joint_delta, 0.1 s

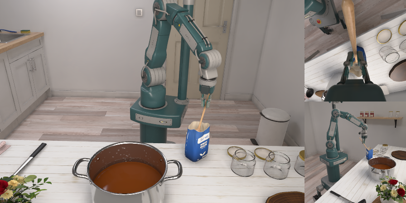R joints -48 10 114 5 60 53, 283 314 196, -9 1 -100, 14 99 0, 9. Base. Camera 1251 371 647, -87 -26 -42, -30 96 1

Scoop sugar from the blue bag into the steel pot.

R393457584318396716491 B500500500
